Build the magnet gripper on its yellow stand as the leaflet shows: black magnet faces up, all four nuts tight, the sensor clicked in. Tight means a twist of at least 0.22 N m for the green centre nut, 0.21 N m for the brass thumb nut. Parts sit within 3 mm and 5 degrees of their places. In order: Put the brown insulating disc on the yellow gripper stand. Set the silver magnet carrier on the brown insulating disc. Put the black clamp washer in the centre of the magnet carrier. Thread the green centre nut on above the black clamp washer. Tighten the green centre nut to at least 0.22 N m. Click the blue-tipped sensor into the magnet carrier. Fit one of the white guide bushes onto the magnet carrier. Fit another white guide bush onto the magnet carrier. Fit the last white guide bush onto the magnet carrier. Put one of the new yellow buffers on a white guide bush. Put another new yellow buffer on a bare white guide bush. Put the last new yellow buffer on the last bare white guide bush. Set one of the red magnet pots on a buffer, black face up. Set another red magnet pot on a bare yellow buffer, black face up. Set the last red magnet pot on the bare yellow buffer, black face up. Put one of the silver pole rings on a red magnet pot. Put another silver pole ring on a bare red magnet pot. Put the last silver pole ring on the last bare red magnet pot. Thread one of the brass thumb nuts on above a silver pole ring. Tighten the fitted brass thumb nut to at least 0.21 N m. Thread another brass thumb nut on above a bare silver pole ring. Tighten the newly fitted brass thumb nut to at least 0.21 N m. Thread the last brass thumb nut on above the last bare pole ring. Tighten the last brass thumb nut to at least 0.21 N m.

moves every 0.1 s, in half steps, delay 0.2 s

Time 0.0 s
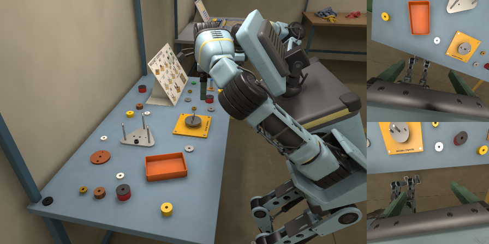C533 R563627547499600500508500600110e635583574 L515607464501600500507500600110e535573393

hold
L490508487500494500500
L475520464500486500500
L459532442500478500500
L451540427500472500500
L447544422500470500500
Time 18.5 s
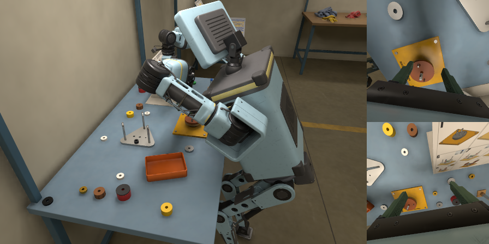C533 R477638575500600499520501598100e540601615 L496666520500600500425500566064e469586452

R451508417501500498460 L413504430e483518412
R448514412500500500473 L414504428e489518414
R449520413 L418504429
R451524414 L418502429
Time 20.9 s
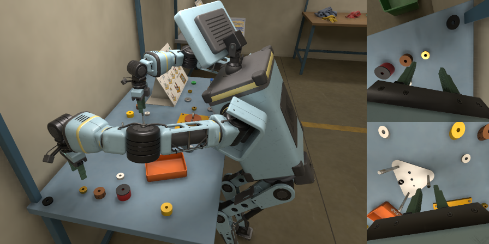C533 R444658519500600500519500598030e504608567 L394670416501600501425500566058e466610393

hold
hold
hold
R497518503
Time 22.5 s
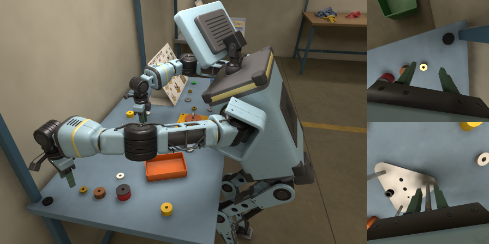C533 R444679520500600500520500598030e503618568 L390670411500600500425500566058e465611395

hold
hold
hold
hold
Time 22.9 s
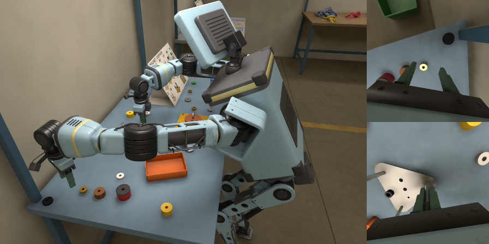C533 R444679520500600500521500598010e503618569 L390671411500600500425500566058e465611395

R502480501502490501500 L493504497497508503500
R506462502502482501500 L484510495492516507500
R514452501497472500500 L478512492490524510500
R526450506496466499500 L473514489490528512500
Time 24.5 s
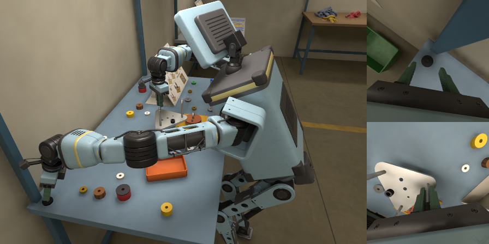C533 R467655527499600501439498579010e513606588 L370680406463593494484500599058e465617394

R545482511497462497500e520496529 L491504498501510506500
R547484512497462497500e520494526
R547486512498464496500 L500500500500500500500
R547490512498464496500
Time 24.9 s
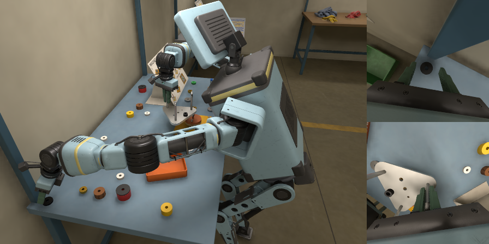C533 R478651530498600501417498556010e518604596 L366682405456590499497500600058e465620392

R545494511498462496500
R542498511498464496500 L500498500
R532512508498478496500
R520524503500490497500
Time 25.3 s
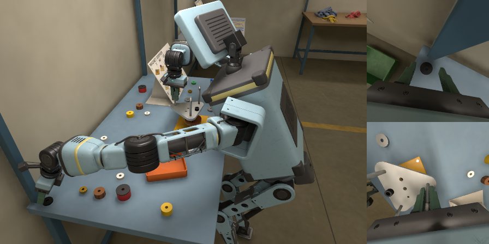C533 R487650532499600501406498533010e521605600 L366682405456590499497500600058e465620392

R507518501500496497500
R503504500499498494500
hold
hold
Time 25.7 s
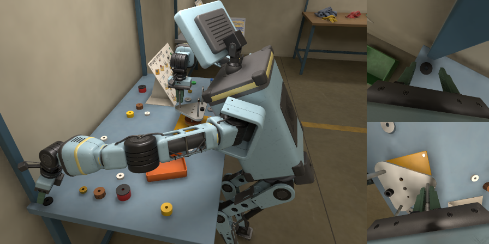C533 R491654533498600501402498522010e523608603 L366682405456590499497500600058e465620392

R501494498498500496500
hold
hold
hold
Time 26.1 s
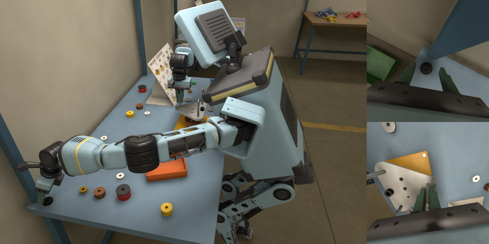C533 R491654533499600500402499521010e523608603 L366682405456590499497500600058e465620392

hold
R500504503498500496500 L500518500
R499512504 L501534498
R499514504 L501538498
R502508501 L500530500
R503502500 L502518501
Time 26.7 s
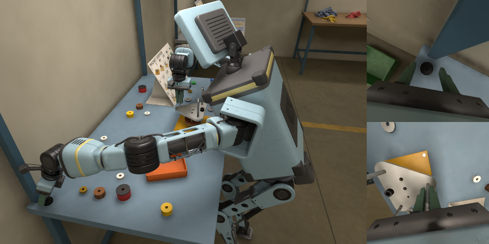C533 R491656534500600500402500521010e523609603 L366686405456590499497500600058e465621392

L500506500
hold
L500500500500500500468
hold
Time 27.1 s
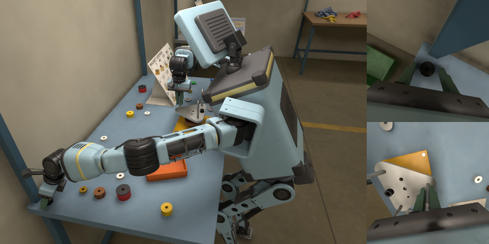C533 R491658534500600500402500521010e523610604 L366690405456590499497500600058e465623393

hold
hold
hold
hold
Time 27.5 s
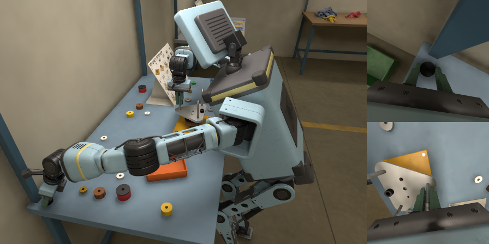C533 R491658534500600500402500521010e523610604 L366690405456590499497500600037e465623393

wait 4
R501496498
hold
hold
R501510498498500496500
R501524498498498496500e500508503
R503526500
R502520501
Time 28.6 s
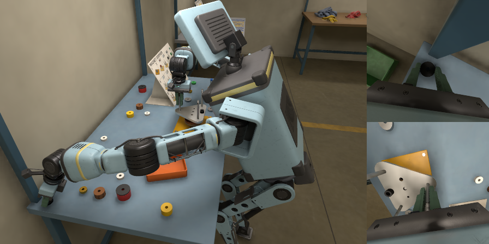C533 R491661534500600500402500520010e523612604 L366690405456590499497500600037e465624393

R503518500
R503518500
R501512498
hold
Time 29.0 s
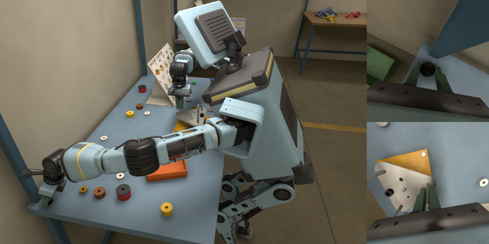C533 R491666534500600500402500520010e523614604 L366690405456590499497500600037e465624393

hold
R500496500
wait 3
R500500500500500500511
hold
hold
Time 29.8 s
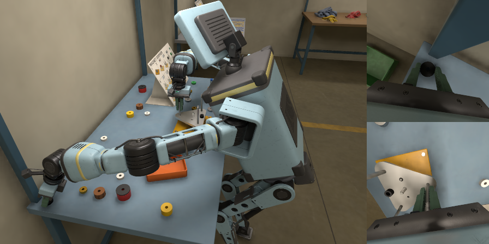C533 R491666534500600500402500520010e523614604 L366690405456590499497500600037e465624393

hold
hold
hold
R503470500 L501478498500492500500
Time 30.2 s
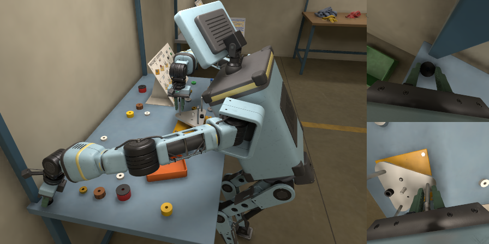C533 R491666534500600500402500520021e522614604 L366690405456590499497500600037e465624393

R503438500 L503456500500484500500
R502410501502500501500 L506442502500474500500
R501404508502498501535 L512442507500468500500
R509432543500490500500e534470525 L521444519500474500500
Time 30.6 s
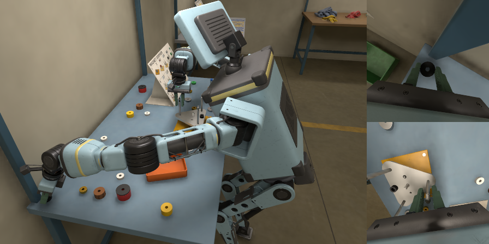C533 R491658534500600500402500520021e523611604 L367684405456590495488500599037e465621392

R519472582500484500500e559496555 L532448533
R524494604500482500500e573518569 L549454554500508500500
R525504607500482500500e578524565 L562464573500524500500
R526508605501482498500e579528558 L570476579498530499500
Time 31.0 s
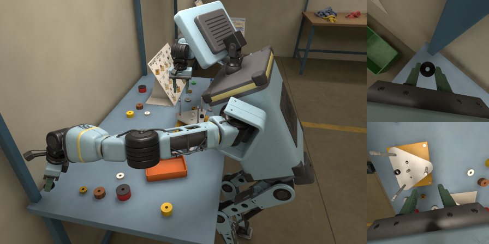C533 R494645546499600500401499512056e530605609 L372672410457589489475500597037e467614391

R525510607501484498500e582524551 L573480582500530497500
R525512607500484500500 L573482584501530498500
R525514607500482500500 L575482586501532498500
R523514606501482498500 L575486586501532498500
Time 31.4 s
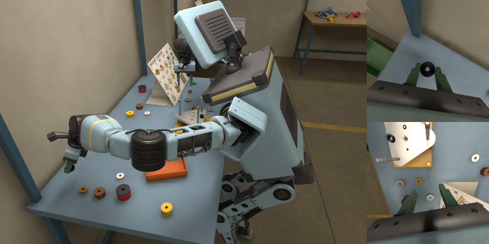C533 R499647569500600500400500499056e548611622 L387667428456590498495500600037e472609383

R523516606501482498500 L573488584501530498500e506484499
R523518606500482500500e577518518 L573490584500530500500
R523518606502484501500e574514513 L576488584500530500500
R524520604502484501500e567512510 L575488583501528498500
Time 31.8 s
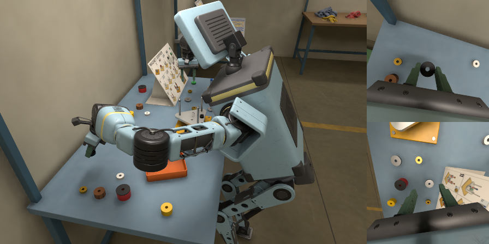C533 R505651595500600499401500484056e570618631 L405663448456589509521500598037e474606382

R524524604501482498500 L575494583500528497500
R523524606500482500500 L575494586500530500500
R523526606500482500500 L575496586500530500500
R524526604502482501500 L576496584501528498500
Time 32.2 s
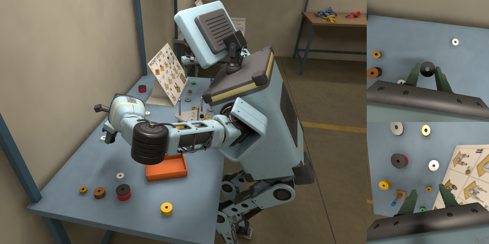C533 R509655615500600499404500473056e580620632 L419661464459590517539500592037e473603384

R523528603502484501500 L575498583501528498500e482478545
R523530603502484501500 L576498581500528500500
R523532603501482498500 L577498582500528500500
R523534603501482498500 L576502584500528497500
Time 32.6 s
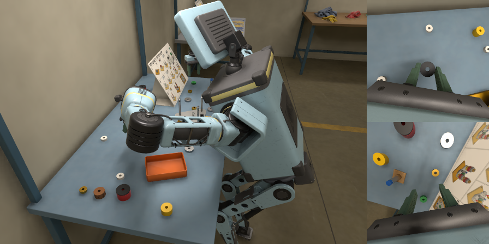C533 R515662641500600499409500460056e590623632 L437661485464590527560500580037e468599395

R519534597502484501500 L573502582500526497500e482482567
R516528582502486501500 L576502581500526500500e485480573
R512520561502490501500 L576502581502526501500e487484577
R505510532 L577506582500528500500e487488580
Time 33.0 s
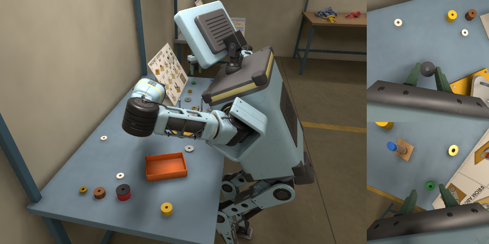C533 R520669662500600499414500449056e589625632 L454661503471590533574500567037e464595410

L573506579500526500500e492492583
L562506567501522498500e496496569
R500500500 L545504546501516498500
L524502524
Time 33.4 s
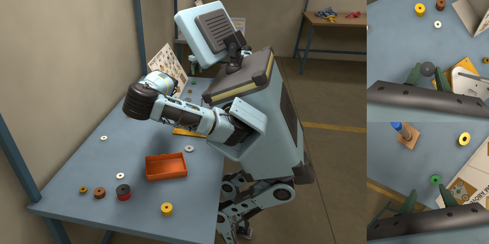C533 R520671666500600500415500447056e589625632 L469662520478590538586500552037e462593427

hold
L500498500
hold
L500500500
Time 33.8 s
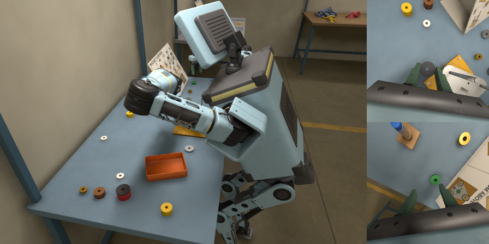C533 R520671666500600500415500447056e589625632 L472662523479590539587499549037e462593431

hold
hold
R497500500
R497500500500498500500
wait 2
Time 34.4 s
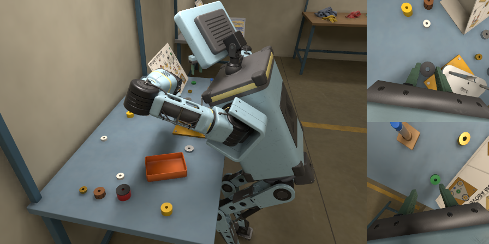C533 R520671666500600500415500447056e589626632 L472662523479590539587499549037e462593431

B499501500
B492505503
B480513507
B468521511
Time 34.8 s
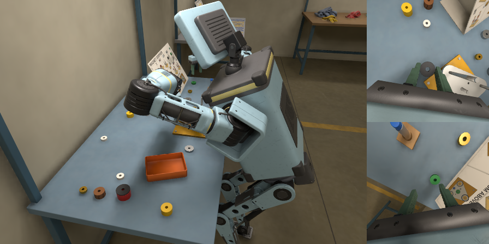C533 R520671666500600500416500446056e589626632 L472663523479590539587499549037e462593431

B462524513
B464523513
B472518510
B486509505
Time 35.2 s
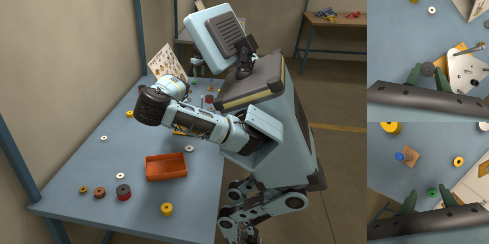C533 R525670648500600500418500443056e594626617 L482662503477590538585499552037e476593411

hold
hold
hold
hold
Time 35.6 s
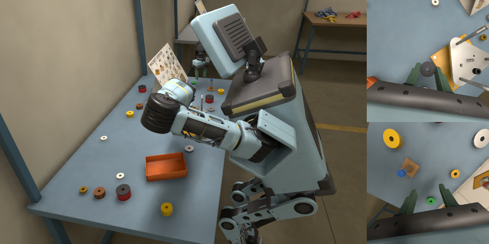C533 R525671645500600500418500443056e595626614 L484663500477590538585499553037e479593407

R503496497
hold
hold
R485514522 L515486520
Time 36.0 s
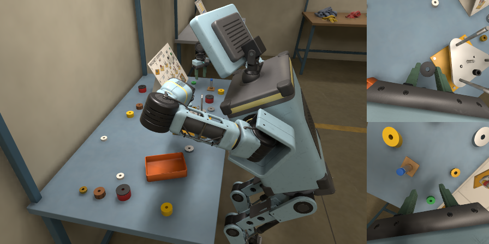C533 R525671645500600500418500443056e595625614 L484662500477590538585499553037e479593407

R473526543 L531470538
R464538561 L546466555
R459542567 L551470564
R462536560 L558482572e522478584
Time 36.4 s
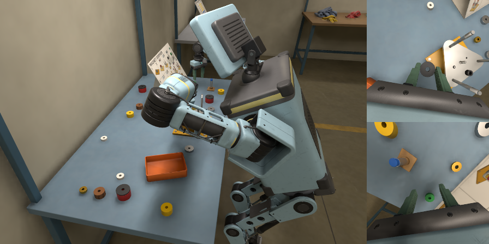C533 R520675652500600499418500443056e586627613 L490658507477590538585499553037e480590415

R470528547 L562496576e527484591
R485516529 L564514574e526500592
R494506511 L556530568e525510587
L539538547
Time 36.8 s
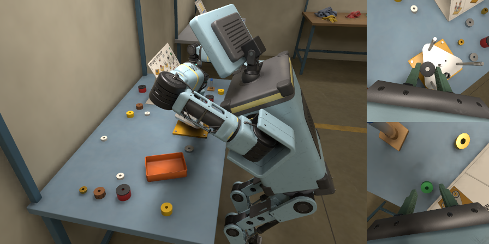C533 R514682662500600499418499442056e571629610 L503657523477590537585500553037e485587435

L521542522
L505528507
L502510501
hold
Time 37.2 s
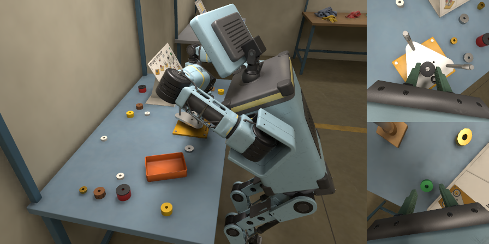C533 R514682662500600500418500443056e570628610 L509664530477590538585499553037e488591444

hold
hold
hold
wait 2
R504508501500508500500 L497510500
